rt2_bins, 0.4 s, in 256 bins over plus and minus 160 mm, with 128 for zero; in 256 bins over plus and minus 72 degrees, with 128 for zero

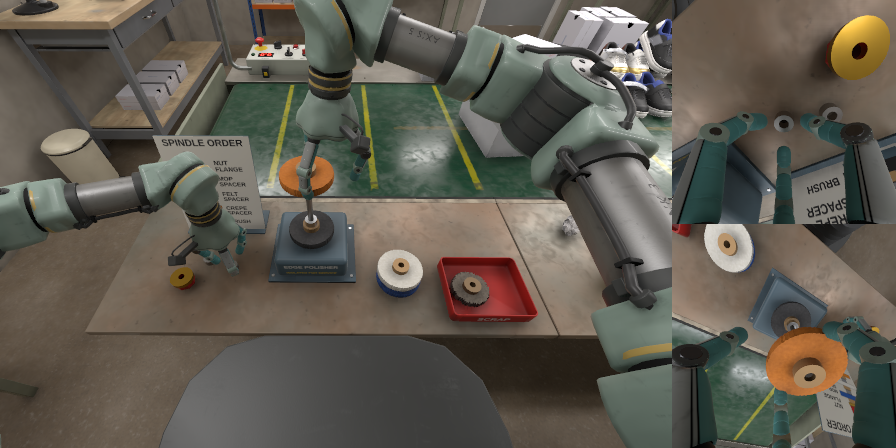R 510 22 1041, 0 8 -100, 0 100 8, 98, tips 0 -54 147, 53 25 146, -53 25 146. L 465 244 822, 0 -1 -100, 0 100 -1, 44, tips 0 30 147, 26 -15 147, -26 -15 147. Base. Head 0 50. Camera 104 2 1384, 64 0 -77, 0 -100 0

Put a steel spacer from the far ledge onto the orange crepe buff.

0 128 128 115 130 128 128 106 128 128 128 128 128 128 128 128 128 128 128 118 128 128 128 176 128 128 128 128 128 128 128 128 128 128 128 128 128 128
